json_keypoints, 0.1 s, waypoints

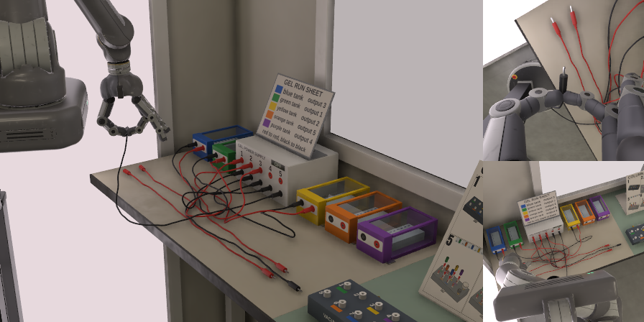R 242 408 940, 5 -1 -100, 100 -4 5, 0, tips 0 -13 157, 30 105 172, 0 9 160, -30 96 176. Base. Camera 293 -1493 1590, 13 92 -36, 99 -14 -1
{"arm": {"points": [236.1, 409.1, 1059.5, 231.6, 408.1, 939.2, 251.5, 407.2, 940.1], "thumb": [0.0, -12.8, 157.4], "index": [30.3, 104.7, 172.4], "middle": [0.0, 8.6, 159.6], "ring": [-30.3, 96.3, 175.6]}, "base": [0.0, 0.0, 0.000]}

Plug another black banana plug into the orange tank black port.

{"arm": {"points": [288.7, 353.6, 1113.9, 283.9, 349.9, 993.6, 303.8, 345.7, 994.6], "thumb": [0.0, -7.0, 154.3], "index": [30.3, 108.5, 169.6], "middle": [0.0, -0.5, 154.4], "ring": [-30.3, 96.4, 175.5]}, "base": [0.2, 0.0, 0.000]}
